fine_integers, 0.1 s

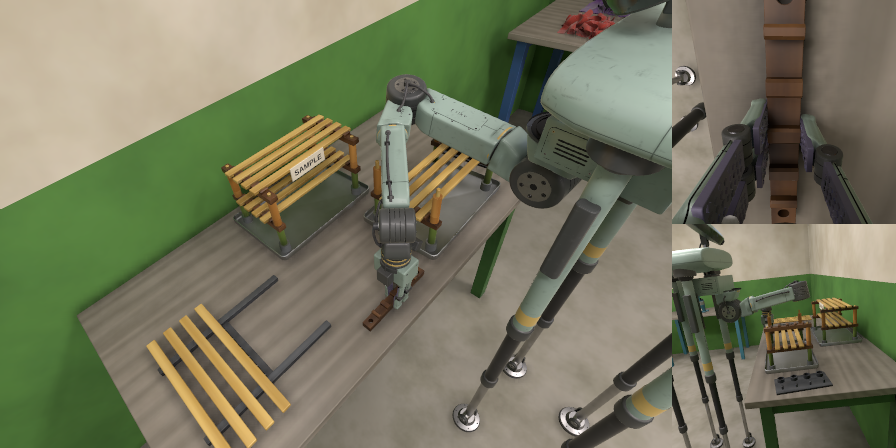R 337 319 780, -1 0 -100, 99 13 -1, 23. Base. Camera 1 667 1552, 58 -37 -73, -61 -78 -10
33676,31859,78016,-20659,-23630,69,2308,0,0,0

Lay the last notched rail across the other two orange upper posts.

33676,31859,79216,-20669,-23627,63,22,-21,20,1
